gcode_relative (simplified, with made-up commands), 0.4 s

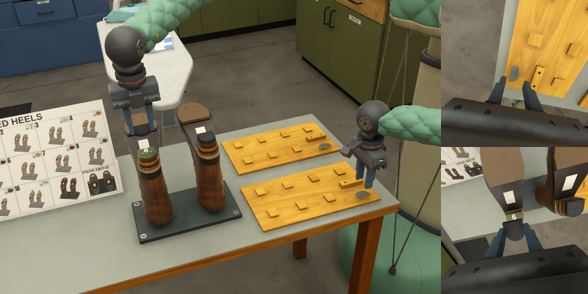R 1017 -209 335, 0 0 -100, -94 34 0, 38. L 506 93 76, 0 0 -100, -34 -94 0, 35. Base. Camera 1377 656 886, -46 -68 -57, -80 60 -7

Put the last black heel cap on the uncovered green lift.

T1 G91 G1 X1.7 Y5.6 Z-35.1 A0.0 B0.2 C-1.5 S28.4
T2 G91 G1 X1.0 Y-0.2 Z-26.5 A0.0 B0.0 C-0.5 S35.5
